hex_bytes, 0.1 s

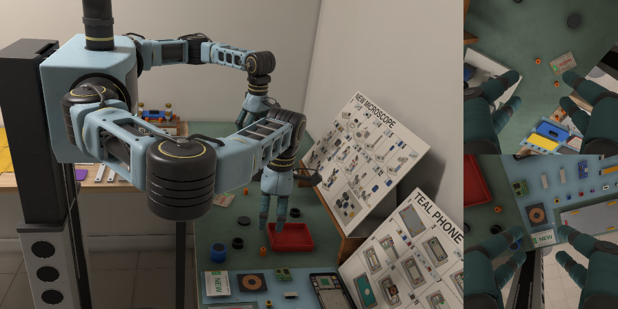R 124 508 695, -1 100 0, -13 0 -99, 38, tips 19 -27 131, 19 27 131, -19 27 131, -19 -27 131. L 105 484 1098, 2 100 1, -79 3 -62, 49, tips 19 33 131, 19 -33 131, -19 -33 132, -19 33 131. Base. Camera 1530, 3 46 89, 100 -7 0

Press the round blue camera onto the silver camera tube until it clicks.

800800800800800800A9C8008008008008008008008008008008008008D68F888D8017F98AB8E0800800800800800800800800800800800800800800800
